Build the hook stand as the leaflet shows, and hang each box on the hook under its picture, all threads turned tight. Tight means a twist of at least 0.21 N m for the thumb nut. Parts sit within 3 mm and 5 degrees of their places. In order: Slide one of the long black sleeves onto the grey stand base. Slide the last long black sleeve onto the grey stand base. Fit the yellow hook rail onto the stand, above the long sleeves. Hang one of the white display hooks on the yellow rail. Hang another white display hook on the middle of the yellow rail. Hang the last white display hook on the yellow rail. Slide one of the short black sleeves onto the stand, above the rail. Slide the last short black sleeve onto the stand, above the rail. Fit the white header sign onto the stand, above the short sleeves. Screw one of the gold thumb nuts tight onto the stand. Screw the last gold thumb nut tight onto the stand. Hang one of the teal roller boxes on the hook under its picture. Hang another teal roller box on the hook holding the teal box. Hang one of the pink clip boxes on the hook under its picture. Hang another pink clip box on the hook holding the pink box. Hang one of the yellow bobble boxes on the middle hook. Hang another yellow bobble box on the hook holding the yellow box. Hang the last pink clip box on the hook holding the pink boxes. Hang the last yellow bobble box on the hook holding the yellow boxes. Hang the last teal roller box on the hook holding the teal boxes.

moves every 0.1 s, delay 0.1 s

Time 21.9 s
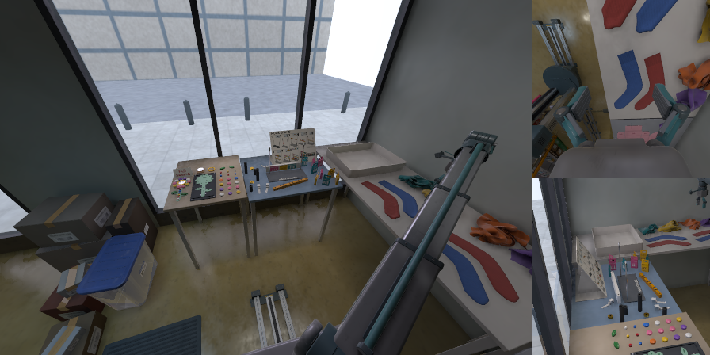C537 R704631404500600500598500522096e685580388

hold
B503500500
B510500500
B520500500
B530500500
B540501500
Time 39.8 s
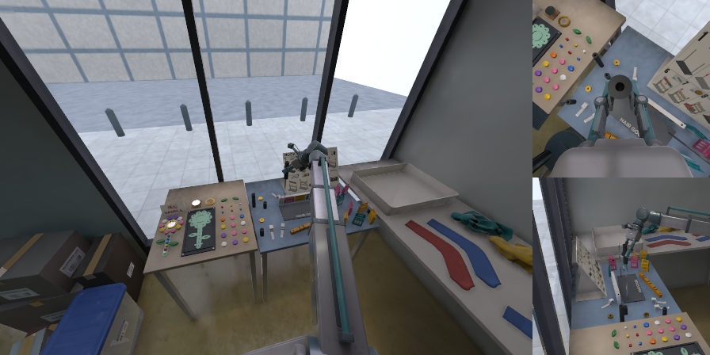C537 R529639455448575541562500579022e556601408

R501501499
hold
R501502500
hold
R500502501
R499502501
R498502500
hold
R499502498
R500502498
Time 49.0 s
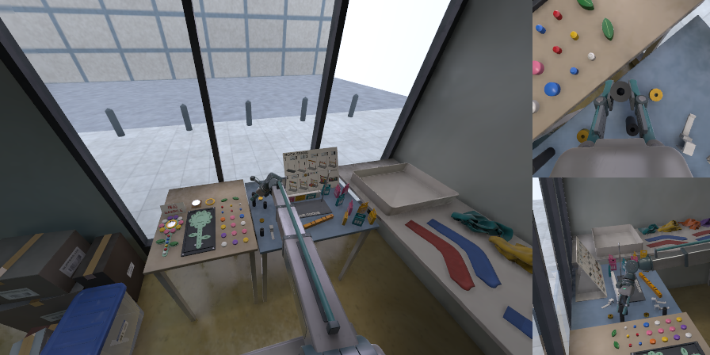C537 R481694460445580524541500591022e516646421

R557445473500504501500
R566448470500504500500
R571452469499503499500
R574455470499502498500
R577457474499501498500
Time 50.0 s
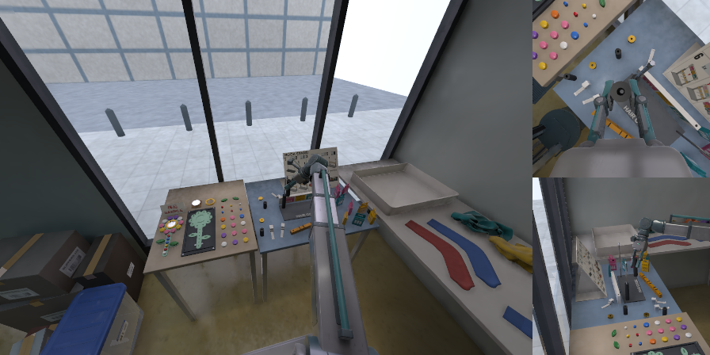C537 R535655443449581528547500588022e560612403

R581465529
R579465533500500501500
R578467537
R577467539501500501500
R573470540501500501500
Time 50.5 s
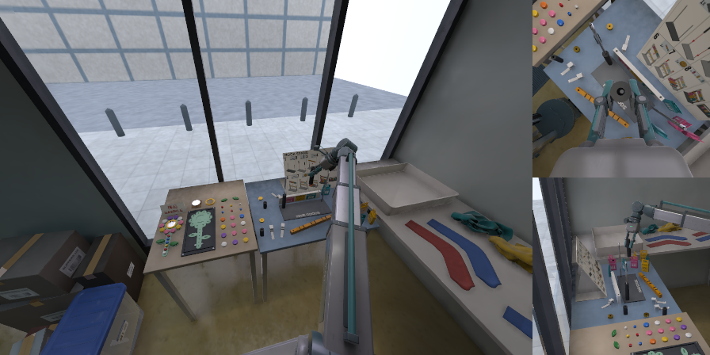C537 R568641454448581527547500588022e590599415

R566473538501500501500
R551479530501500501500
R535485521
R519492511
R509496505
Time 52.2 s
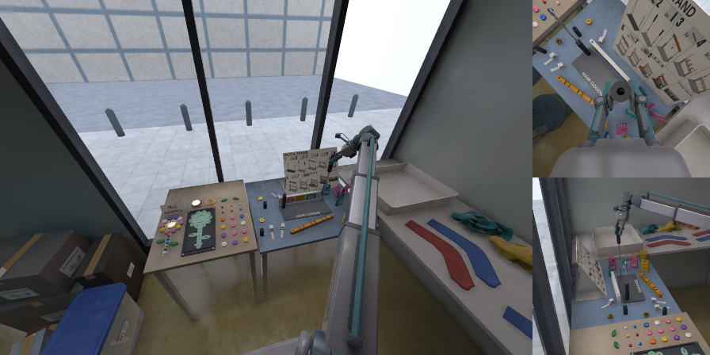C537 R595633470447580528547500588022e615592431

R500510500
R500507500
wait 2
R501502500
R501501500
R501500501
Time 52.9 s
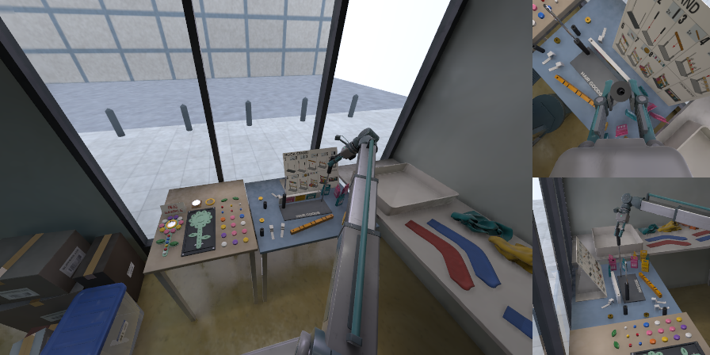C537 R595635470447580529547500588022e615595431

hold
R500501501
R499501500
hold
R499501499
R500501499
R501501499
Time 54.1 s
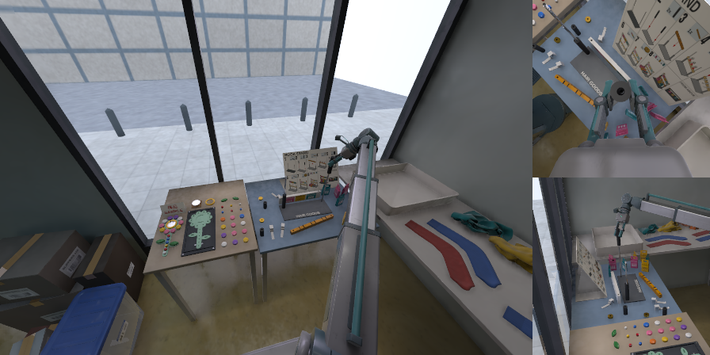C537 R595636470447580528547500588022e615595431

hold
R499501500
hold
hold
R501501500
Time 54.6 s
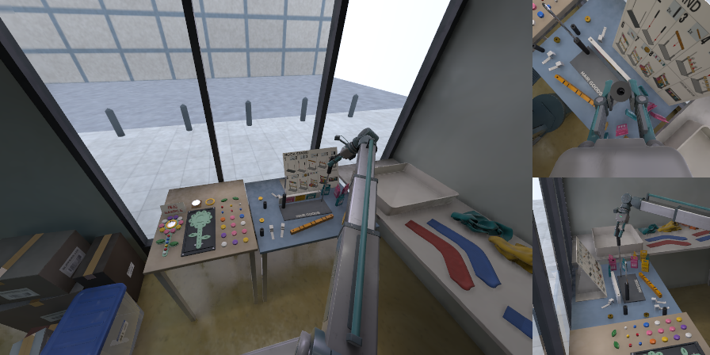C537 R595636470447580528547500588022e615595432

hold
R501501499
R501501499
hold
hold
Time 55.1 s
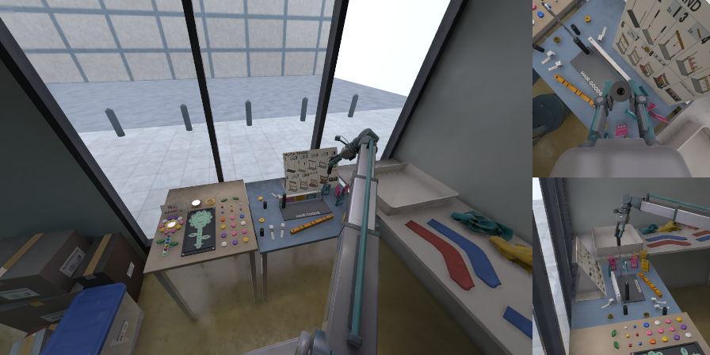C537 R595636470447580528547500588022e615595431

hold
R500517500
R500534500
R500554500
R500564500
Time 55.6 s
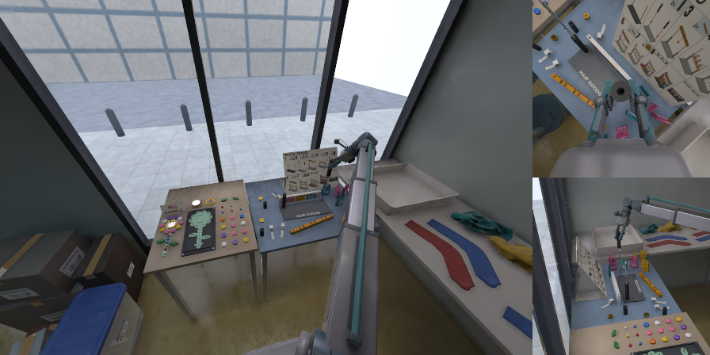C537 R595643470447580528547500588022e615599431

R500570500
R500573500
R501574500
R501574500
R501574500
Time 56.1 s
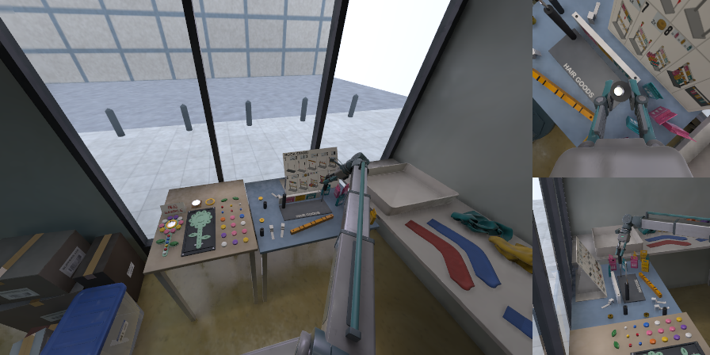C537 R595672470447580528547500588022e615624431

R500570500
R500554500
R500534500
R500516500
hold
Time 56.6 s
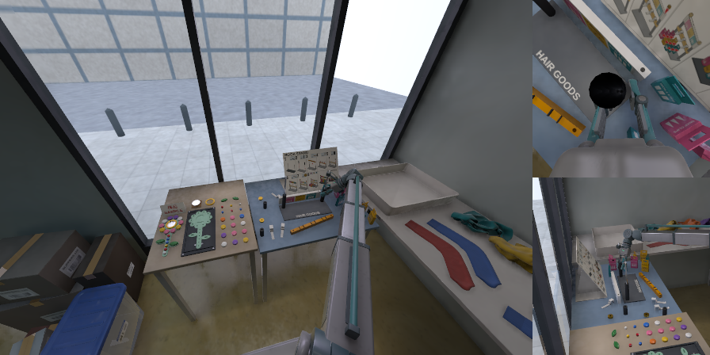C537 R595695470447580528547500588022e615646431

hold
hold
R500502500500500500513
hold
hold
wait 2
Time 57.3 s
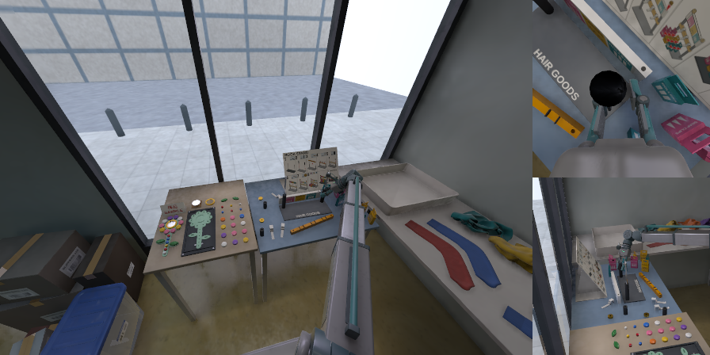C537 R595696470447580528547500588030e615648431

R500499500
R504494498
R510484495
R518473490
R523464487
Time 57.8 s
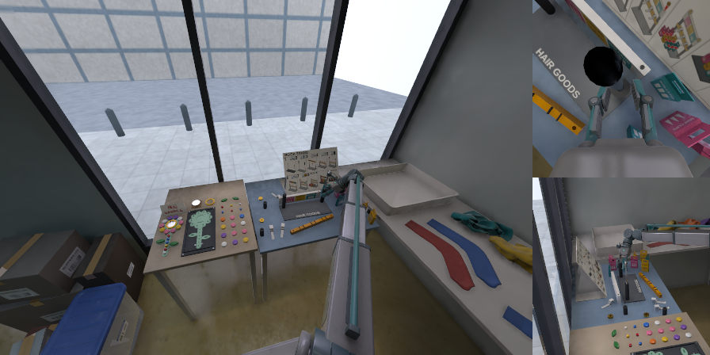C537 R597693469447580529547500588036e616646430

R521464481499498498500
R513471475497494494500
R500484462495487488500
R484495449493479481500
R470507438492472476500
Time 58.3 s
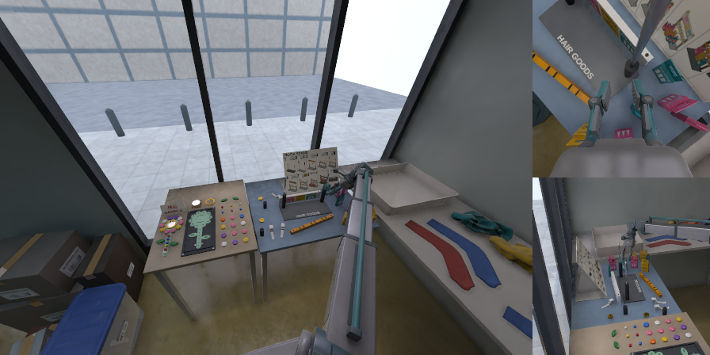C537 R602682459452585521539499592036e620634425

R461515435493468473500
R454524437496466473500
R450531443498465475500
R449534450500465478500
R451534457502466481500
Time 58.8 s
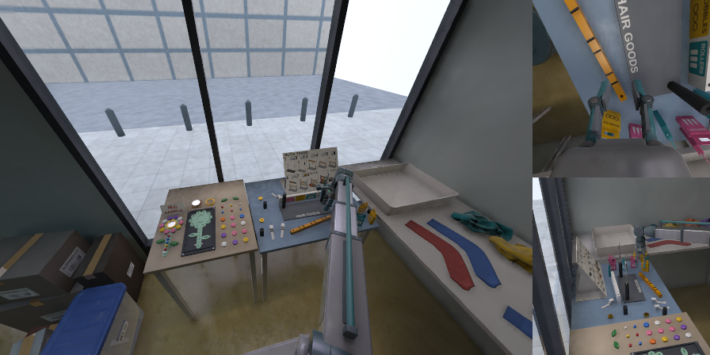C537 R585690433481598500494499600036e591633411

R459530466502470485500
R469522476503477489500
R481514486502486494500
R490507494501493497500
hold
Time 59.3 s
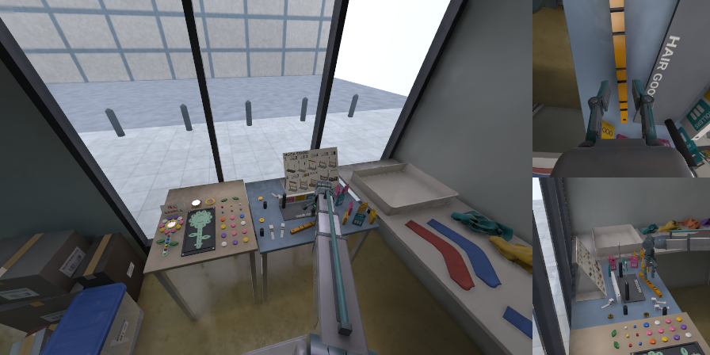C537 R571700422500600500460500592036e567641398

hold
R500500500
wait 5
R499499500
hold
hold
hold
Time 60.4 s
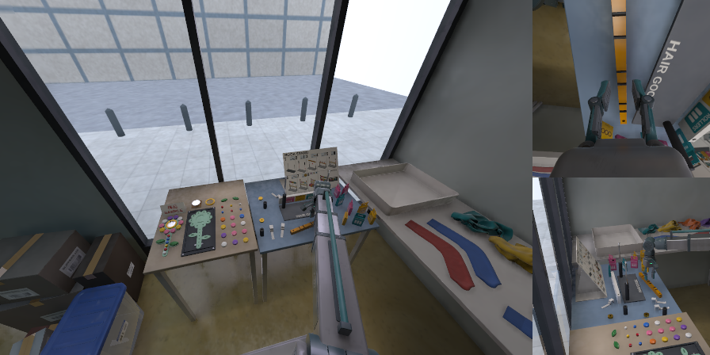C537 R571700422500600500459500591036e566641397

hold
R499512500
R498523500
R499531500
R499530500
R500521500
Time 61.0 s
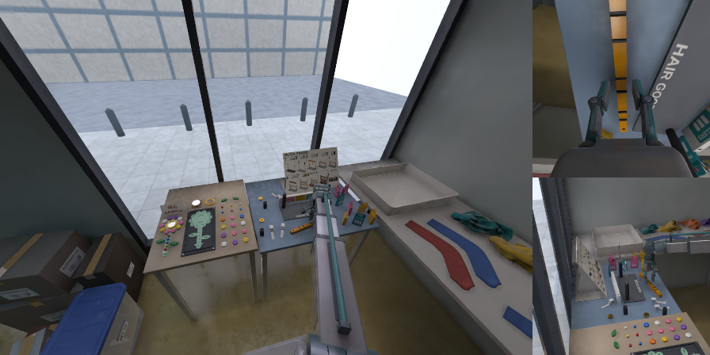C537 R570707422500600500459500591036e565646397

hold
hold
R500501500500500500464
hold
hold
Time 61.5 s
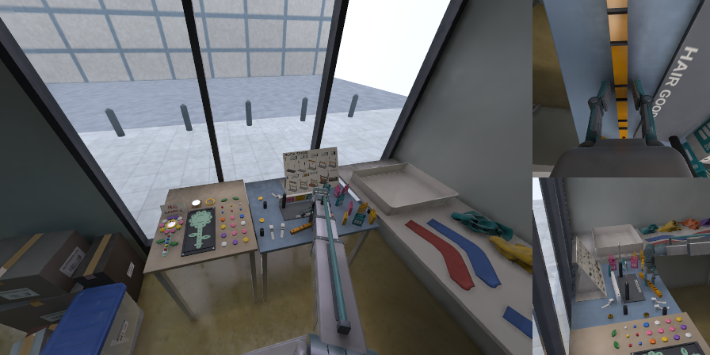C537 R570711422500600500459500591033e565650397

hold
hold
hold
hold
hold
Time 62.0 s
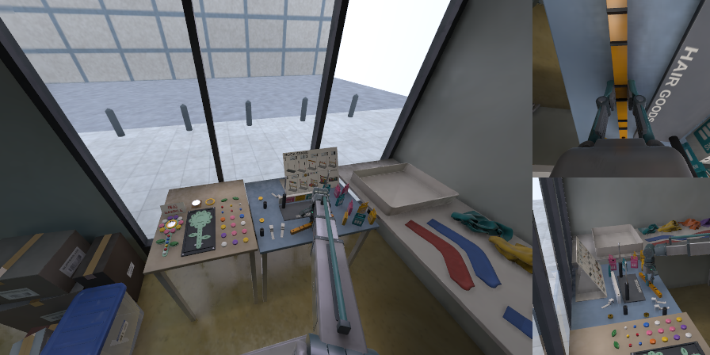C537 R570711422500600500459500591017e565651398

R500487501
R499471503
R498450510500501500500
R496434518500502500500
R495425528500504500500
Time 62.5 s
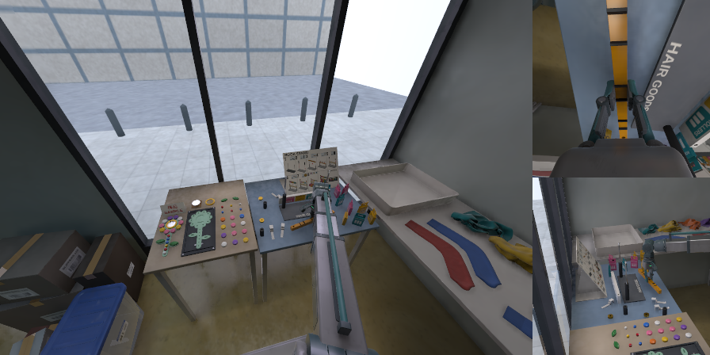C537 R570701423500600500459500591017e565644398

R493423535500506500500
R492424540500508500500
R491426544500510500500
R491427546500511500500
R491429548500510500500
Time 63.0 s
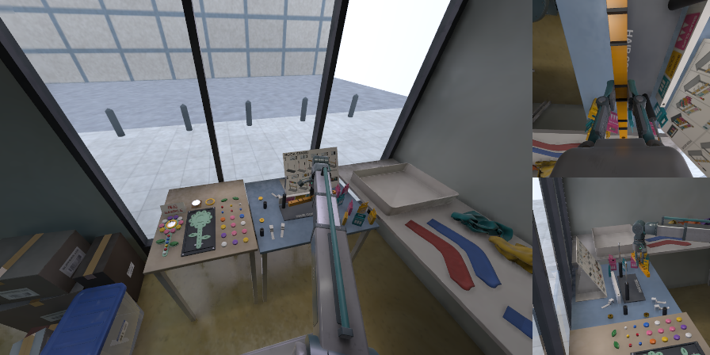C537 R567670438500600500469500595017e563618412

R491435548500508500500
R492442545500506500500
R494456536500504500500
R495470525
R497484514
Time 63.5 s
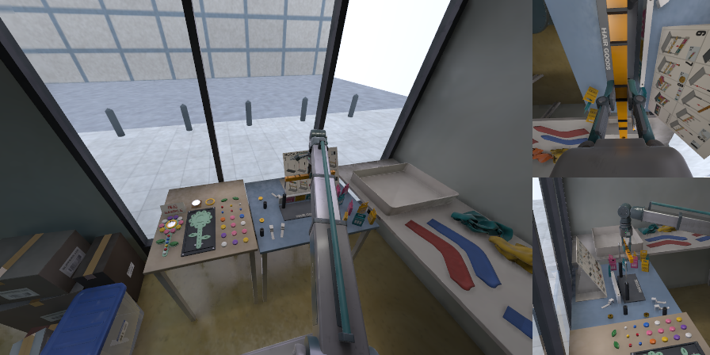C537 R564646456500600500478500598017e560595431

hold
hold
hold
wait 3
R498500506
R497501511500501500500
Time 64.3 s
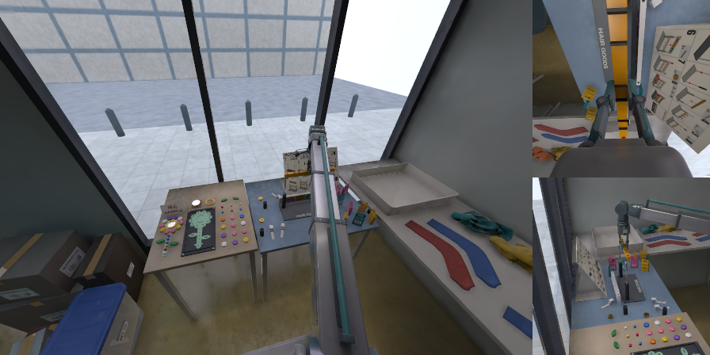C537 R563643459500600500479500598017e560592434

R497502512
R498504509
R499505505
R499506502
R500506501
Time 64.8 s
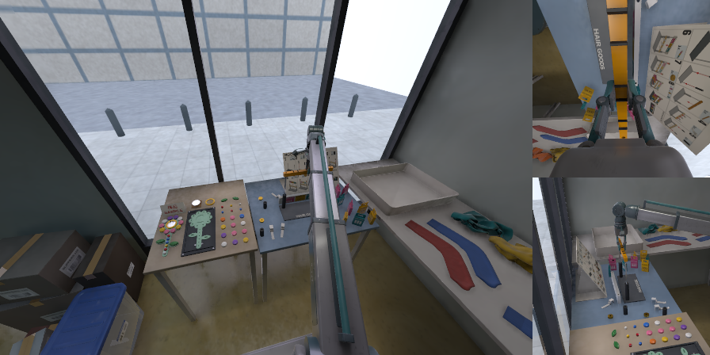C537 R562645462500600500479500598017e559592438

R500505500
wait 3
R500500500
hold
hold
R500503500
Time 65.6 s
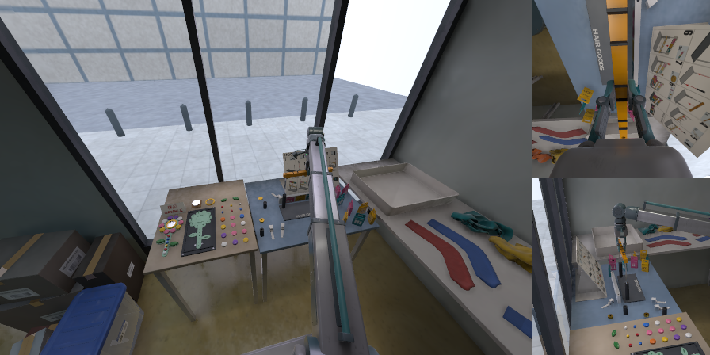C537 R562646462500600500479500598017e559594438

R500507500
R500510500
R500510500
hold
R500503500
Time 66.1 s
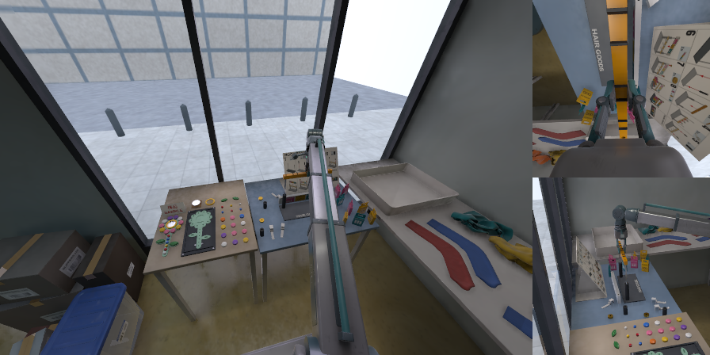C537 R562649463500600500479500598017e559597438

hold
hold
hold
R500514500
R500530500
R500547500
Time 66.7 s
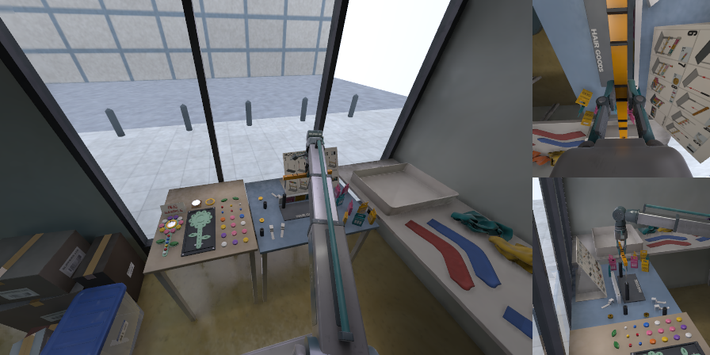C537 R562652463500600500479500598017e559598438

R500557500
R500563500
R500563500
R500549500
R500531500
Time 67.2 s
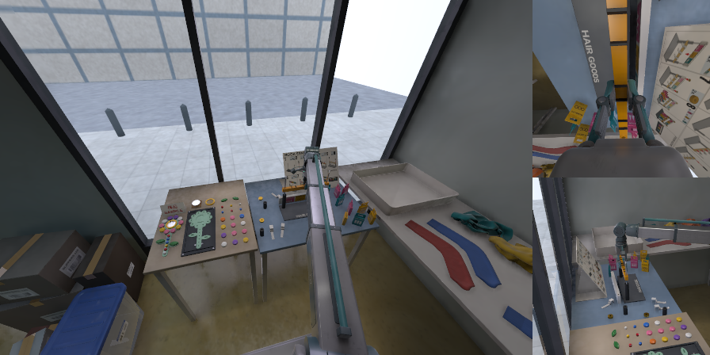C537 R562676463500600500479500598017e559618438

R500515500
hold
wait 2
R500501500500500500515
hold
hold
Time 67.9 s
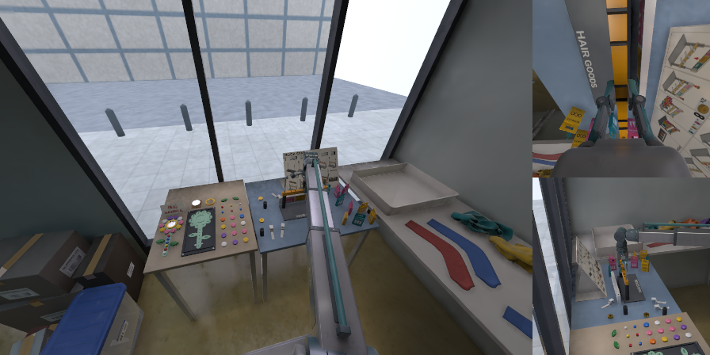C537 R562681463500600500479500598017e559625438

hold
hold
hold
R500493500
R500481500
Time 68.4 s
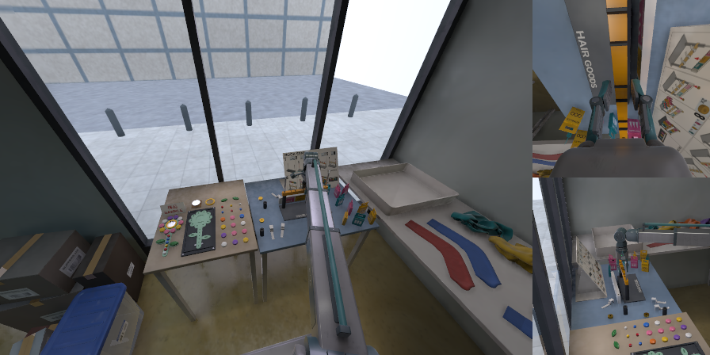C537 R562681463500600500479500598032e559625438

R499471498500500500509
R498466496500501500500
R492470485500504499500
R482481467500510498500
R471498452500512498500
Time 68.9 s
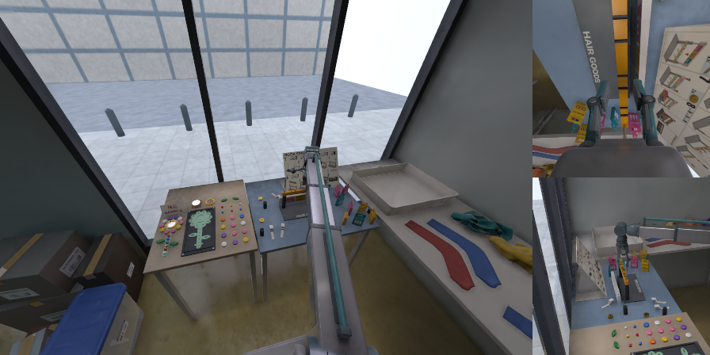C537 R561671461500600500481500598042e558616436

R461515444500511498500
R456529444500509499500
R453539447500507499500
R453545449500507500500
R454548450500508501500
